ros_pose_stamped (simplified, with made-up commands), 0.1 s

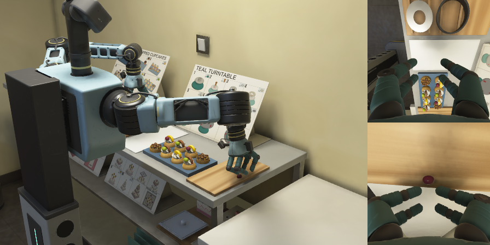R 488 -295 29, 3 -29 -96, 99 12 0, 21, tips 19 -18 109, 19 18 109, -19 19 109, -19 -19 109. L 412 253 165, 0 0 -100, 100 0 0, 43, tips 19 30 131, 19 -30 131, -19 -30 131, -19 29 131. Base. Camera -552 -1180 774, 60 70 -37, 76 -65 -1
right_pose: {position: {x: 0.4876, y: -0.2946, z: 0.0292}, orientation: {x: 0.656, y: 0.740, z: -0.099, w: 0.109}}
right_gripper: {position: 0.0207}
right_thumb: {thumb_x: 0.0186, thumb_y: -0.0185, thumb_z: 0.1087}
right_index: {index_x: 0.0186, index_y: 0.0185, index_z: 0.1087}
right_middle: {middle_x: -0.0186, middle_y: 0.0186, middle_z: 0.1090}
right_ring: {ring_x: -0.0186, ring_y: -0.0186, ring_z: 0.1091}
left_pose: {position: {x: 0.4125, y: 0.2533, z: 0.1655}, orientation: {x: -0.709, y: -0.705, z: -0.001, w: 0.000}}
left_gripper: {position: 0.0435}
left_thumb: {thumb_x: 0.0189, thumb_y: 0.0299, thumb_z: 0.1311}
left_index: {index_x: 0.0186, index_y: -0.0298, index_z: 0.1313}
left_middle: {middle_x: -0.0186, middle_y: -0.0297, middle_z: 0.1311}
left_ring: {ring_x: -0.0186, ring_y: 0.0294, ring_z: 0.1312}
base: {forward: 0.0000, left: 0.0000, turn_left: 0.000}

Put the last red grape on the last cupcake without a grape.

right_pose: {position: {x: 0.4878, y: -0.2941, z: 0.0270}, orientation: {x: 0.654, y: 0.742, z: -0.099, w: 0.111}}
right_gripper: {position: 0.0205}
right_thumb: {thumb_x: 0.0186, thumb_y: -0.0183, thumb_z: 0.1086}
right_index: {index_x: 0.0186, index_y: 0.0191, index_z: 0.1087}
right_middle: {middle_x: -0.0186, middle_y: 0.0186, middle_z: 0.1089}
right_ring: {ring_x: -0.0186, ring_y: -0.0181, ring_z: 0.1089}
left_pose: {position: {x: 0.4124, y: 0.2532, z: 0.1655}, orientation: {x: -0.709, y: -0.705, z: -0.001, w: 0.001}}
left_gripper: {position: 0.0434}
left_thumb: {thumb_x: 0.0189, thumb_y: 0.0300, thumb_z: 0.1311}
left_middle: {middle_x: -0.0186, middle_y: -0.0294, middle_z: 0.1311}
left_ring: {ring_x: -0.0186, ring_y: 0.0292, ring_z: 0.1312}
base: {forward: 0.0001, left: 0.0001, turn_left: 0.000}
